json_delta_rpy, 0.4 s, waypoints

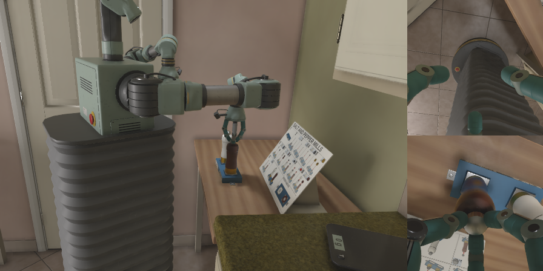R 508 -71 188, 0 1 -100, 64 77 0, 19, tips 0 -18 146, 16 10 146, -13 9 146. L 343 218 326, 0 0 -100, 82 -57 0, 65, tips 0 40 146, 35 -20 146, -35 -20 146. Base. Camera -281 -954 605, 55 77 -33, 82 -57 4

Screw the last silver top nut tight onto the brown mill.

{"right": {"position": {"x": 0.3, "y": 0.4, "z": 0.6}, "rotation": {"roll": 0.0, "pitch": 0.1, "yaw": 0.0}, "grip": 0.19, "thumb": {"thumb_x": 0.0, "thumb_y": -4.7, "thumb_z": -0.7}, "index": {"index_x": 4.3, "index_y": 2.9, "index_z": -0.6}, "middle": {"middle_x": -3.7, "middle_y": 2.6, "middle_z": -0.5}}, "left": {"position": {"x": -0.2, "y": 0.1, "z": 0.0}, "thumb": {"thumb_x": 0.0, "thumb_y": 0.2, "thumb_z": 0.0}, "index": {"index_x": -0.2, "index_y": -0.1, "index_z": 0.0}, "middle": {"middle_x": -0.6, "middle_y": -0.3, "middle_z": 0.0}}, "base": {"forward": 0.0, "left": 0.1, "turn_left": 0.0}}
